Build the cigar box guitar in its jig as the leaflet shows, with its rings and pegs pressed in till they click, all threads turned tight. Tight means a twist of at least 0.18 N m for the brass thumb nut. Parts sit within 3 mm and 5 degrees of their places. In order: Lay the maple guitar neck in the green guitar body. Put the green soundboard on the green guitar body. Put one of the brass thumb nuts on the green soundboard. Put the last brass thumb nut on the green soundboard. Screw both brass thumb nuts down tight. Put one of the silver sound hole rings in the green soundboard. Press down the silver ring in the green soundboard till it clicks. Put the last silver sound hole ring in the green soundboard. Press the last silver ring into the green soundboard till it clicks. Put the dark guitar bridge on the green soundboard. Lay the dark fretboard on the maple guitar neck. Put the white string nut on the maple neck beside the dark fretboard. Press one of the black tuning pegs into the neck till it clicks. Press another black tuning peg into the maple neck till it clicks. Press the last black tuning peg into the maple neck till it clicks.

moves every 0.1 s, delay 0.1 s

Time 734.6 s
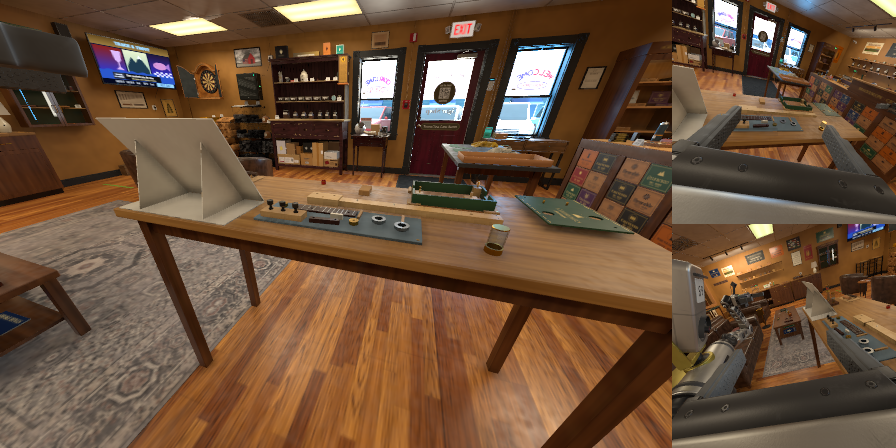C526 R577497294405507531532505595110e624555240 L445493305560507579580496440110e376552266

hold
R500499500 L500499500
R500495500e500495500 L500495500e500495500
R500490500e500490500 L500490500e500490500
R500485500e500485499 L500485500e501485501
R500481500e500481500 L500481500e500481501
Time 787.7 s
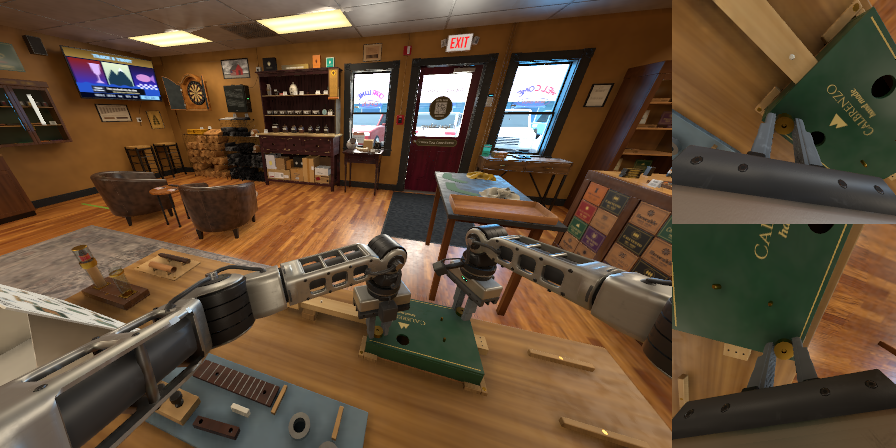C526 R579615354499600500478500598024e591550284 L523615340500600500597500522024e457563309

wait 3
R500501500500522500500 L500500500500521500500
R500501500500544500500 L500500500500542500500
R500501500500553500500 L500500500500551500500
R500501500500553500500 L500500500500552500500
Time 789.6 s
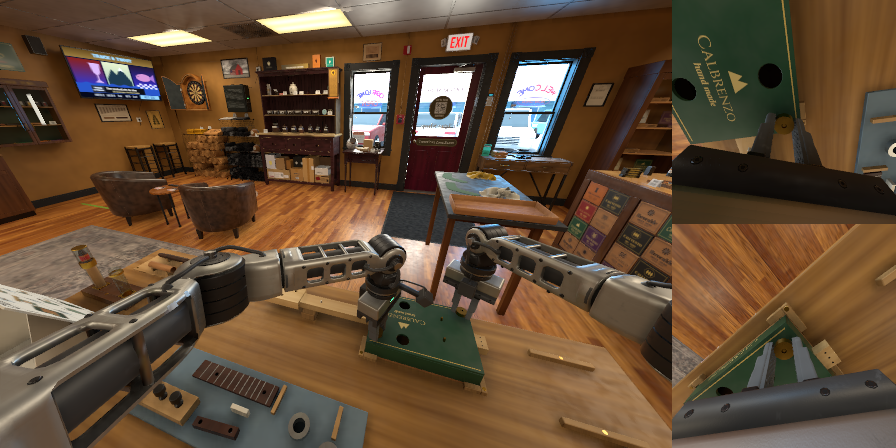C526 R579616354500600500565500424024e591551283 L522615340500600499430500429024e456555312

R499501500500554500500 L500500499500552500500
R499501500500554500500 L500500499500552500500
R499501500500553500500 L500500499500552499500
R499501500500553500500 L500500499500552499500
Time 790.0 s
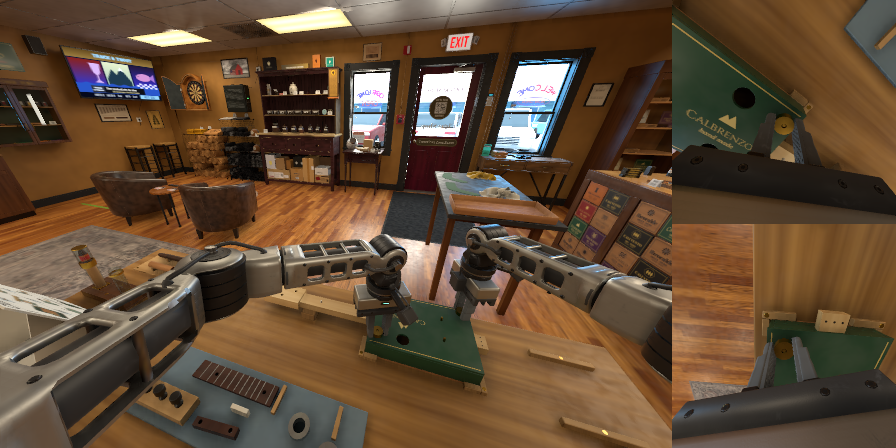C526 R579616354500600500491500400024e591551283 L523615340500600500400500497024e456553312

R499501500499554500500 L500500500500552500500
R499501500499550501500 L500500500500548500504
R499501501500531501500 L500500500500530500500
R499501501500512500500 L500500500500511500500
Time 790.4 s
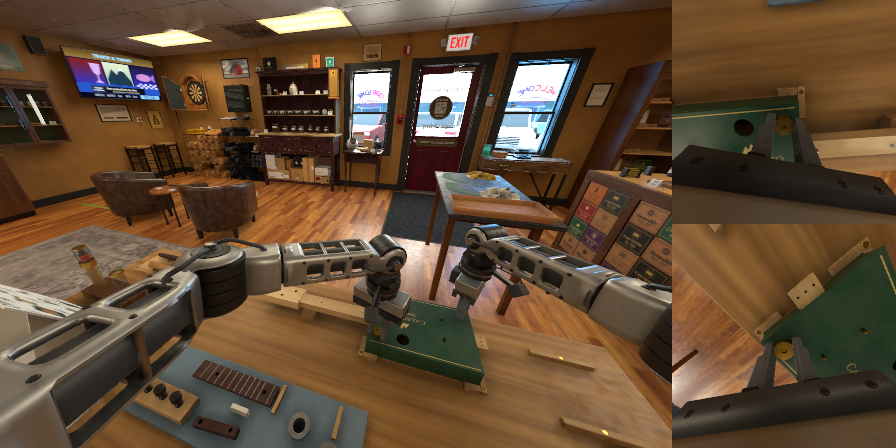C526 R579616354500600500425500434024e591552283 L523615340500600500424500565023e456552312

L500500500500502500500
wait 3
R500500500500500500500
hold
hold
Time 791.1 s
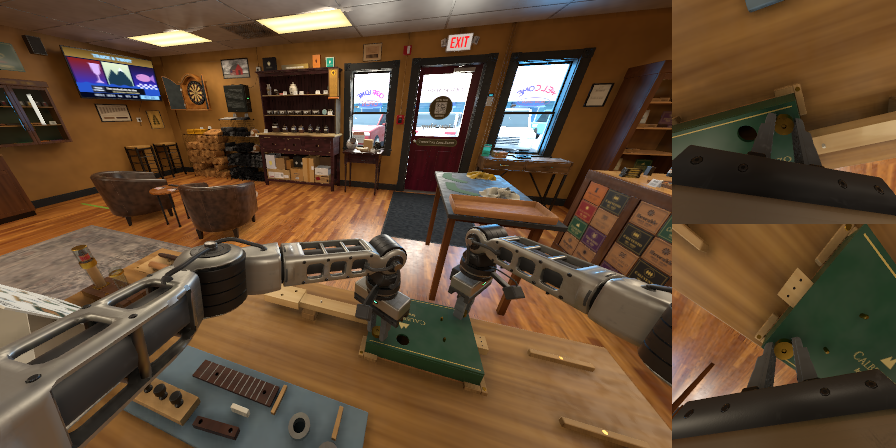C526 R579616354500600500418500443024e591552283 L523615340500600500431500573023e456552312

hold
R499500501500497500512 L500500500500498500512
R499501501500492501500 L500500500500493500500
R500500500500474501500 L500501500500474500500
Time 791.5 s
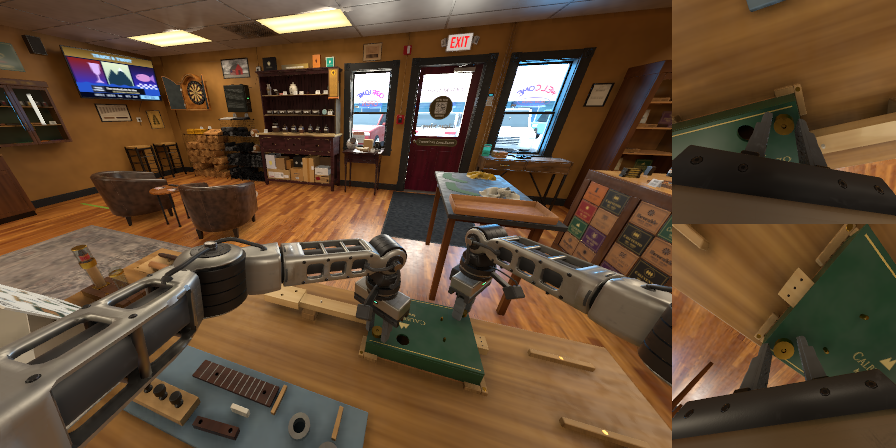C526 R579616354500600500419500441036e591552283 L523615339500600500429500571035e456552312

R500500500500455500500 L500501500500455500500
R500500500500445500500 L500500500499446500500
R500500500500443500500 L500499500499444500500
R501500500501444500500 L500500500500443501500
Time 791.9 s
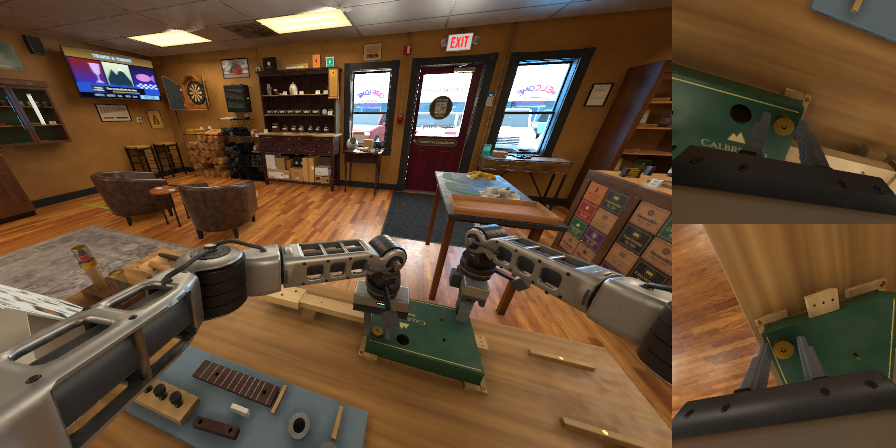C526 R579616354499600499472499404036e590552283 L523615339500600500401501514035e456552312

R501500500501444500500 L500500500500443501500
R500500500500443500500 L500500500500444500500
R499500500500443500500 L500500500500444500500
R499500500500444500500 L500501500499443500500
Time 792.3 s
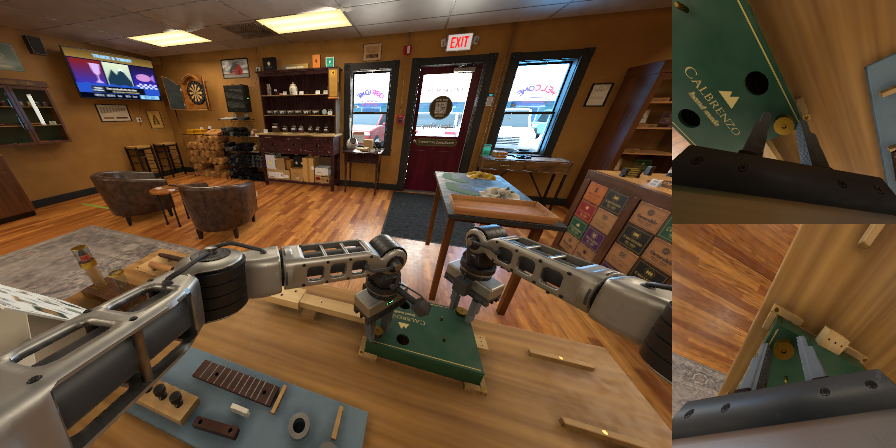C526 R579616354500600499552500415036e591551283 L523615339500600500423500437035e456553312

R501500500500444500500 L500500500499443500500
R500500500500443500500 L500500500500444500500
R500500500500443501500 L500500500500444501500
R500500500500444501500 L500500500500443501500e501507498
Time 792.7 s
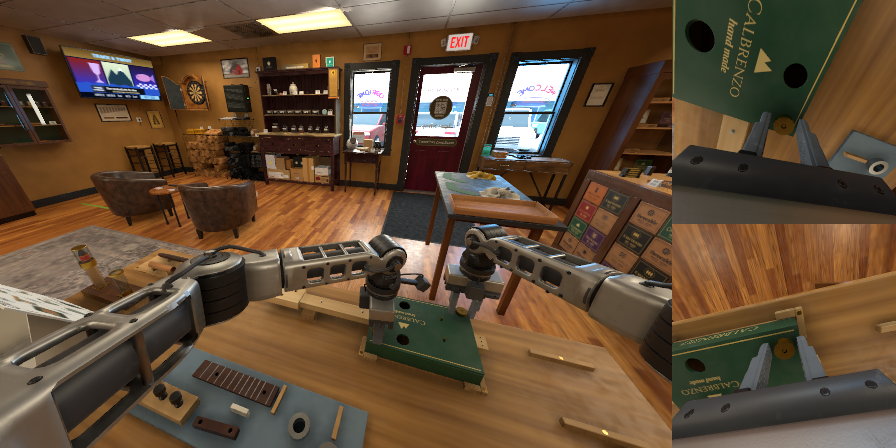C526 R579616354500600499598500481036e590551283 L523615339500600500494500400035e456555312

R501500500501444500500 L500500500500443500500
R500500500501443500500 L500500500500444500500
R500500500500443500500 L499500501500444500500
R499500500500444500500 L500500500499443500500
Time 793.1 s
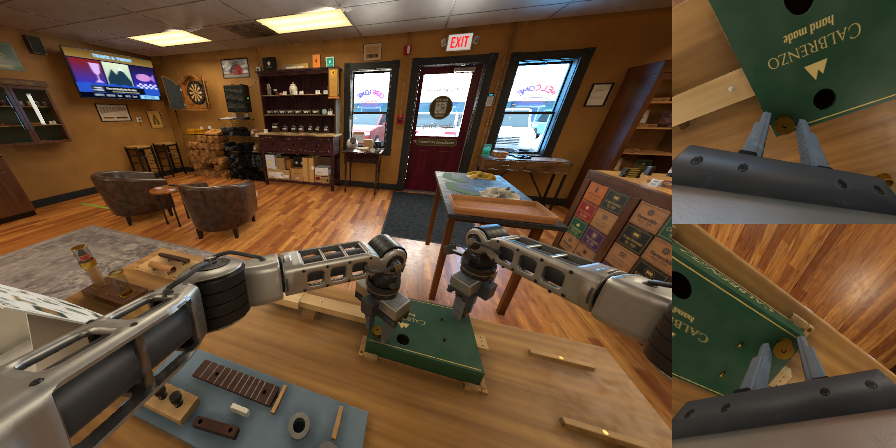C526 R579616354500600500581500559036e591550283 L523615340500600500570500429035e456557311

R500500500500444500500 L500500500499443500500
R500500500500443500500 L500500500500444501500
R500500500500443501500 L500500500500444501500
R500500500500444501500 L500500500500443500500
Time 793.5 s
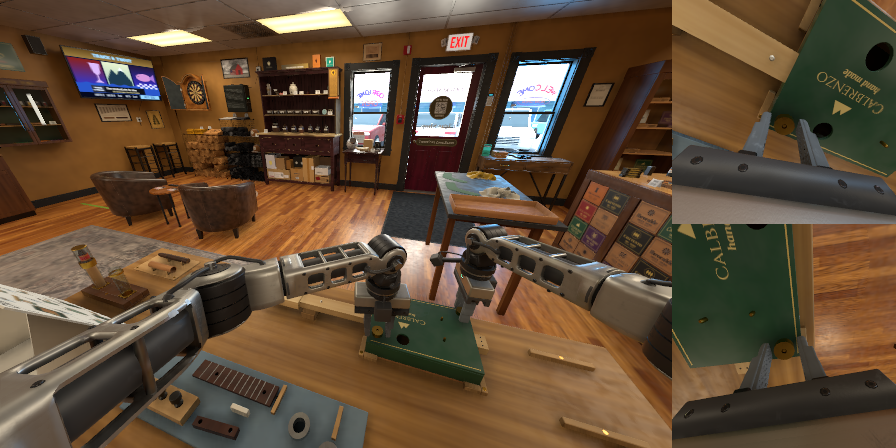C526 R579616354500600500510500599036e591550283 L522615340500600500600500504035e457559310

R500500500500444500500 L500501500500443500500
R500500500501443500500 L500500500499444500500
R500500500501443500500 L500500500499444500500
R501500500500444500500 L500500500500443501500e502510495
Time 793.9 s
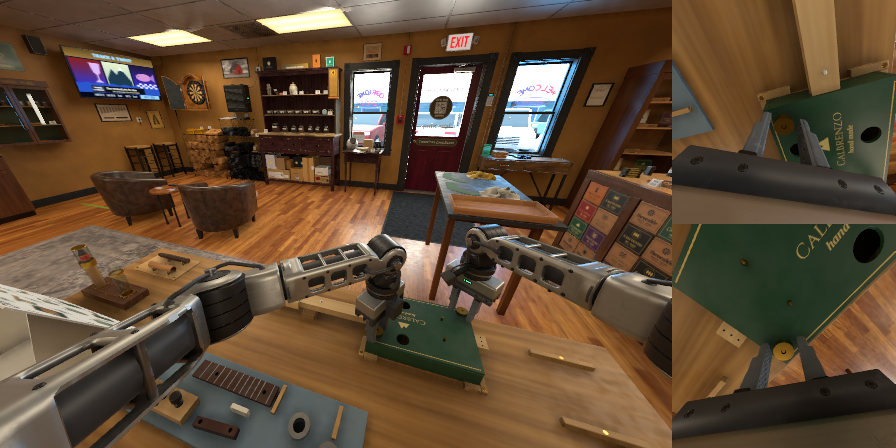C526 R579616354499600500434500575036e591550283 L523615340500600500565500576035e457561310

R500500501500447500500 L500500500500447501500
R499500501500466500500 L500500500500467500500
R500500500 L500500500500488500500
hold
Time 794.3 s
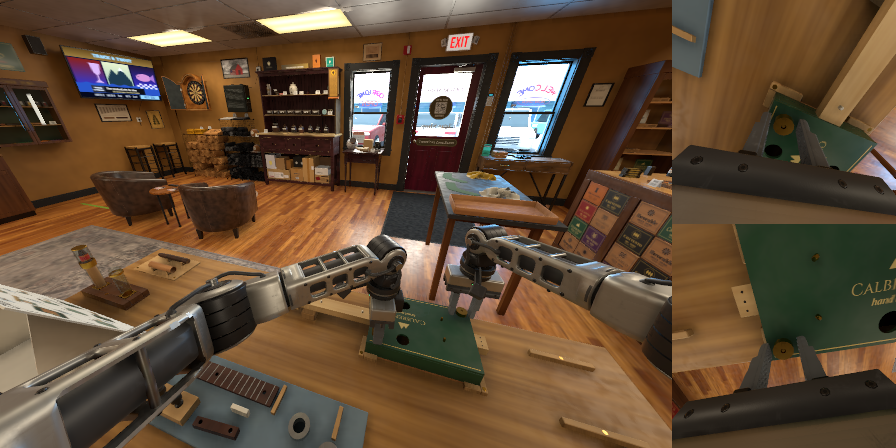C526 R579616354499600500403500524036e591550284 L523615340500600500510500600035e458565308

R501500500500500500483 L500500500500500500483
R500500500
hold
hold
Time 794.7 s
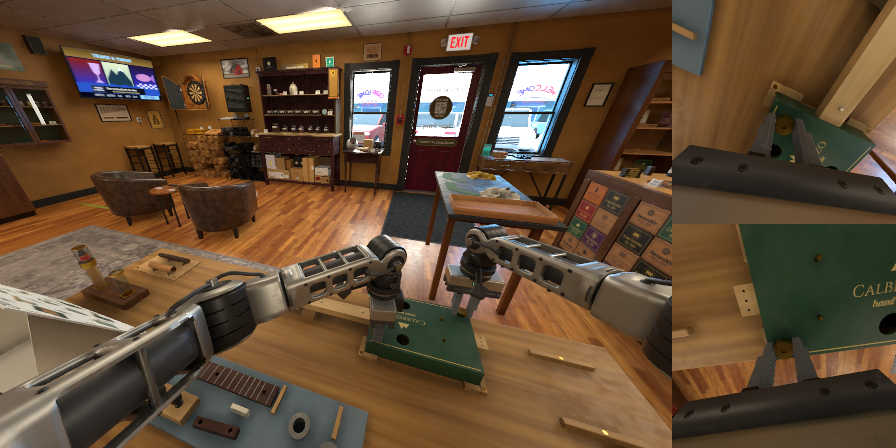C526 R579616354500600500403500523024e591550284 L523615340500600500509500600024e458565308

R499500500500504500500 L500500500500504500492
R500500500500523500493 L500500500500523500500
R500500500500544500504 L500500500500544500500
R499500500500555500500 L500500500500555500500
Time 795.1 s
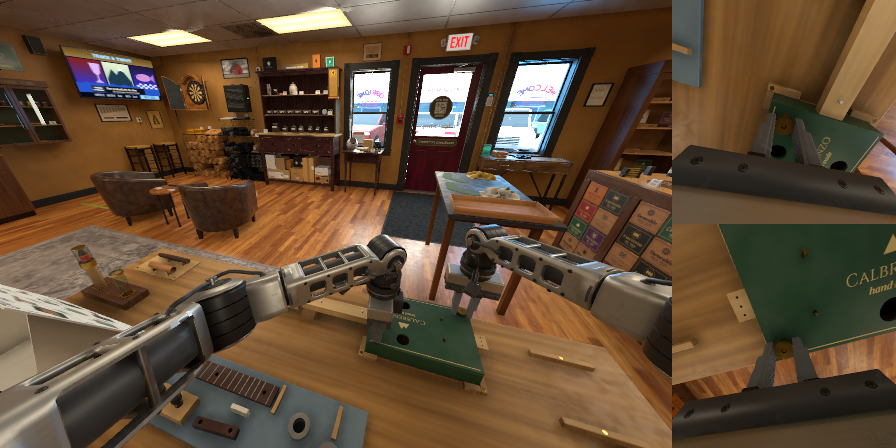C526 R579616354500600500410500544024e591550284 L523615340500600500531500595024e458564308

R499500500500557500500 L500500500500557500500
R499500500500557500500 L500500500500557499500
R499500500500557500500 L500500500500557499500
R499500500500557500500 L500500500501557499500
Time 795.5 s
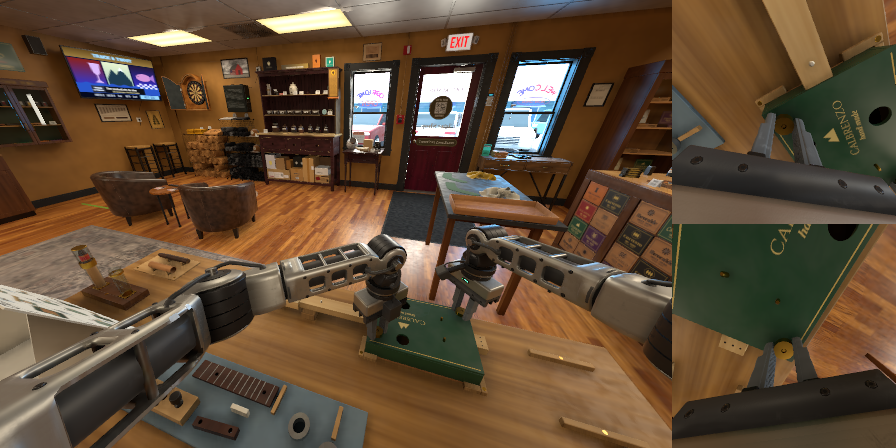C526 R579616354500600500473500596024e591550283 L522615340500600499591500541024e457561310

R499500500499556500500 L500500500501557500500
R499500500499556500500 L500500500500557500504
R499500500500557500500 L500500500500557499500
R499500500500557500500 L500500500500557499500
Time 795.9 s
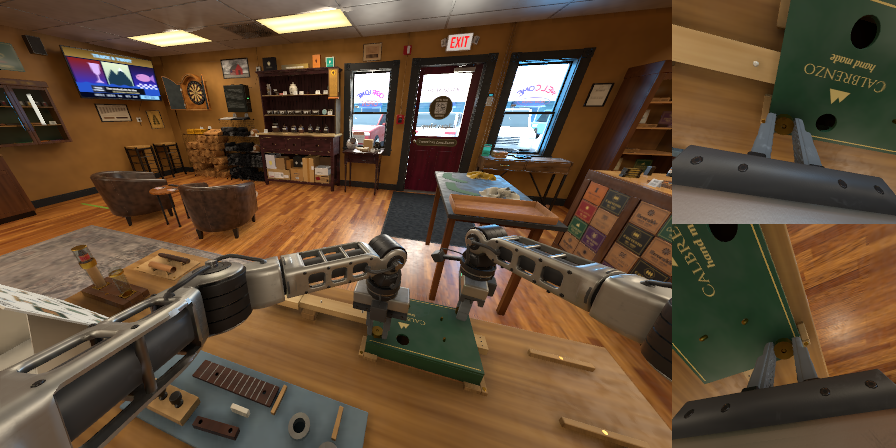C526 R579616354500600500552500585024e591550283 L523616340500600500592500460023e457558311

R499500500500557500500 L500500500500557499500
R499500500500557500500 L500500500500557499500
R500500500500557500500 L500500500500557499500
R500500500500557500500 L500500500500557499500
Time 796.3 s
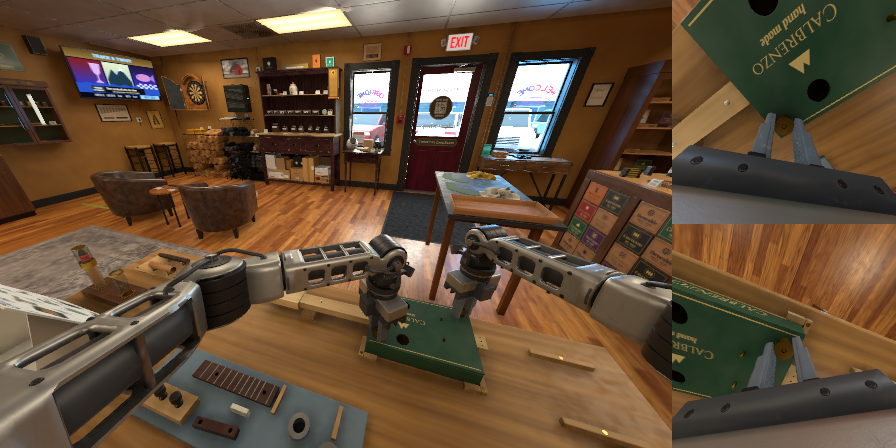C526 R579616354500600500598500518024e591551283 L523616340500600500531500405023e457556311

R500500500500557500500 L500500500500557499500
R500500500500557500500 L500500500500557499500
R500500500500557500500 L500500500501557499500
R500500500500557500500 L500500500501557499500
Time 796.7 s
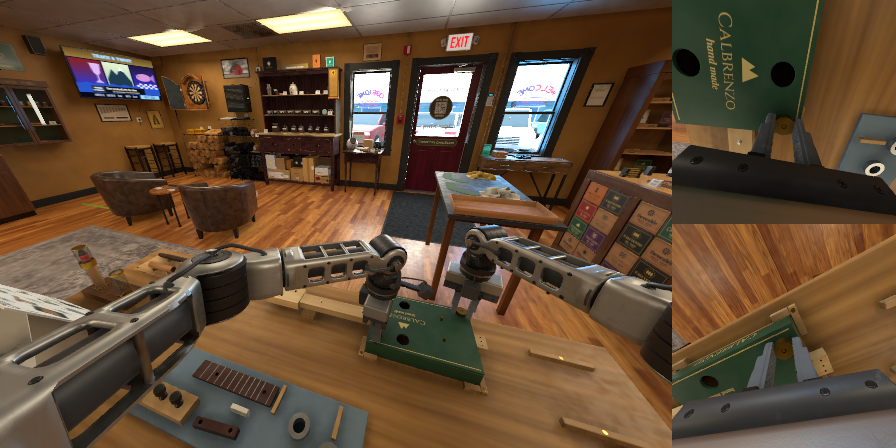C526 R579616354500600500579500439024e591551283 L523616340500600499451499413023e457554312

R500500500499557500500 L500500500500557499500
R500500500499557500500 L500500500500557499500
R500500500500557500500 L500500500501557499500
R500500500500557500500 L500500500501557499500
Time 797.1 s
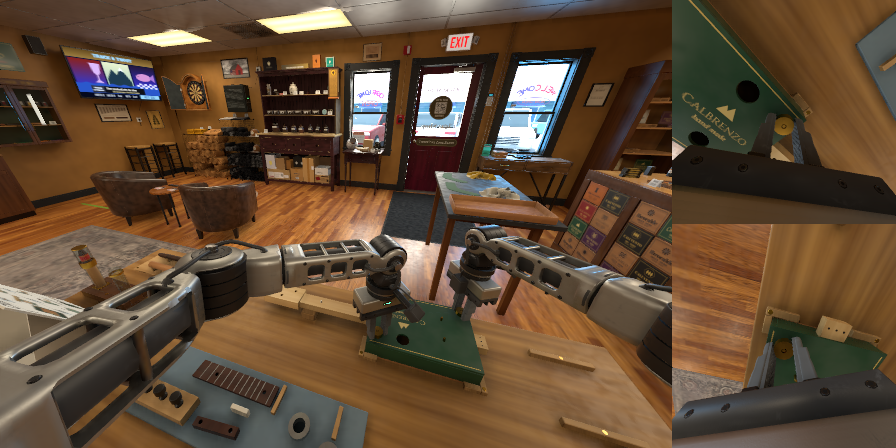C526 R579616354500600500508500400024e590552283 L523616340500600499402500478023e457553312

R500500500500557500500 L500500500500557499500
R500500500500557500500 L500500500500557499500
R500500500500553500500 L500500500500553499500
R500500500500534500500 L500500500500533499500
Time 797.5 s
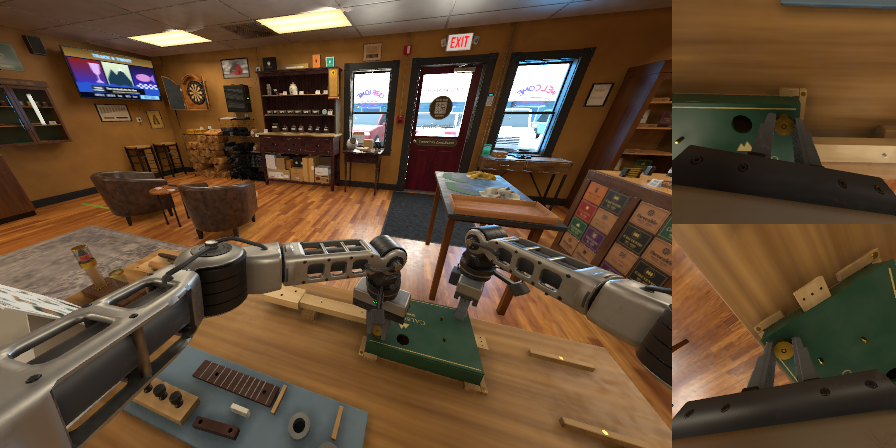C526 R579616354500600500432500427024e590552283 L523616340500600500418500558023e457551312

L500500500500512500500
L500500500500502500500
hold
R500500500500500500512 L500500500500500500512
